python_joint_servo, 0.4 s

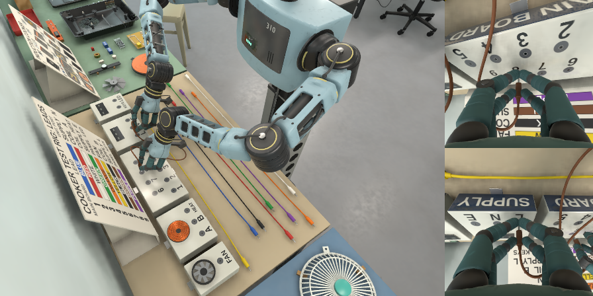R joints 78 51 -111 116 35 -56 -7, 488 -169 85, 51 7 -86, -7 100 4, 0, tips 19 -7 130, 19 6 130, -19 13 131, -19 -10 131. L joints 72 18 -99 88 -137 62 162, 541 -3 85, 48 -12 -87, 23 97 -1, 0, tips 19 7 131, 19 -5 131, -19 -12 131, -19 11 131. Torso joints 785. Base. Camera 663 572 912, -36 -48 -80, -83 55 4
right.servo_j([1.360, 0.899, -1.932, 2.022, 0.618, -0.984, -0.126])
right.gripper.move(0.000)
right.move_thumb(0.019, -0.007, 0.130)
right.move_index(0.019, 0.006, 0.130)
right.move_middle(-0.019, 0.013, 0.131)
right.move_ring(-0.019, -0.010, 0.131)
left.servo_j([1.249, 0.322, -1.732, 1.542, -2.391, 1.082, 2.820])
left.gripper.move(0.000)
left.move_thumb(0.019, 0.007, 0.131)
left.move_index(0.019, -0.005, 0.131)
left.move_middle(-0.019, -0.012, 0.131)
left.move_ring(-0.019, 0.011, 0.131)
torso.move(0.785)
base.move(0.000, 0.000, 0.000)

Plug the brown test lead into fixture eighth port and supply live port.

right.servo_j([1.354, 0.896, -1.934, 2.018, 0.608, -0.979, -0.125])
right.move_thumb(0.019, -0.004, 0.129)
right.move_index(0.019, 0.003, 0.128)
right.move_middle(-0.019, 0.005, 0.128)
right.move_ring(-0.019, -0.004, 0.128)
left.servo_j([1.244, 0.318, -1.734, 1.532, -2.395, 1.076, 2.819])
left.move_thumb(0.019, 0.003, 0.129)
left.move_index(0.019, 0.001, 0.128)
left.move_middle(-0.019, -0.003, 0.128)
left.move_ring(-0.019, 0.002, 0.128)
